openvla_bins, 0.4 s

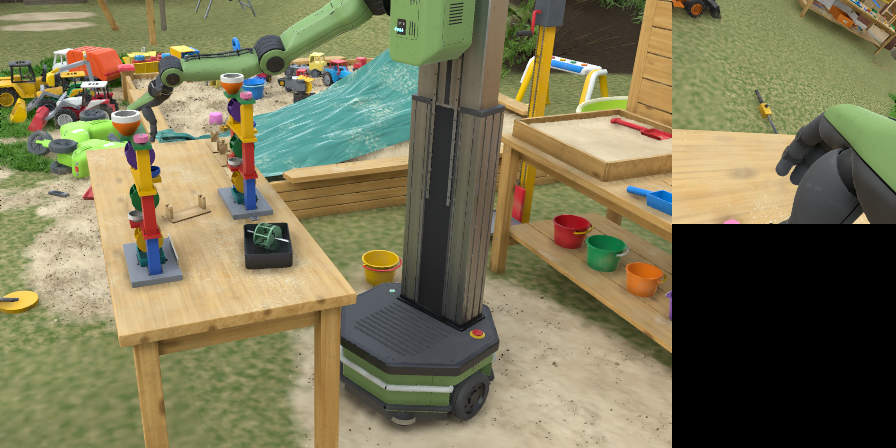R -562 -254 2060, -1 91 41, -95 -13 27, 46, tips 15 17 125, 21 77 125, 4 78 125, -13 78 122. Base. Camera 776, 1 -91 -42

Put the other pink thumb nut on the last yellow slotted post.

128 155 141 128 128 128 121 128 128 128 128 128 128 128 128 128 128 128 128 128 128 128
